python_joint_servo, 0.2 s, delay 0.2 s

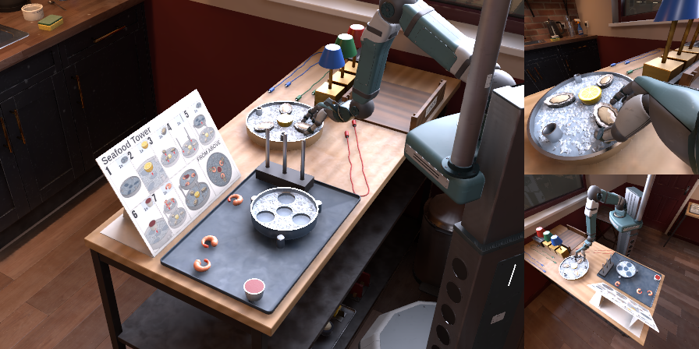R joints -22 58 115 -49 59, 585 248 891, 26 66 -70, 93 -37 0, 39, tips 15 10 124, 15 83 125, 7 45 70. Torso joints 744. Base. Camera -990 1106 2016, 73 -33 -60, -41 -91 -1
arm.servo_j([-0.378, 1.017, 2.000, -0.847, 1.034])
arm.gripper.move(0.039)
arm.move_thumb(0.015, 0.010, 0.124)
arm.move_index(0.015, 0.083, 0.125)
arm.move_middle(0.007, 0.045, 0.070)
torso.move(0.744)
base.move(0.000, 0.000, 0.000)

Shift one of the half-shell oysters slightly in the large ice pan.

arm.servo_j([-0.379, 1.009, 2.005, -0.844, 1.035])
arm.move_index(0.015, 0.084, 0.125)
arm.move_middle(0.007, 0.044, 0.074)
